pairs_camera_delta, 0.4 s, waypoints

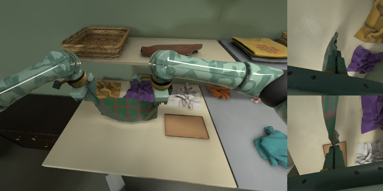R 58 31 496, -1 59 81, -3 -81 59, 2. L -224 22 524, 15 60 78, 9 -80 60, 2. Base. Head 6 46. Camera 1406, 0 -70 -72

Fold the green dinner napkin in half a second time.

R: position x=+6 y=+10 z=+13 rotation rx=-0.1 ry=+4.6 rz=+4.1 grip=+3 | L: position x=-5 y=-1 z=+1 rotation rx=+1.8 ry=-6.0 rz=+4.4 grip=-2
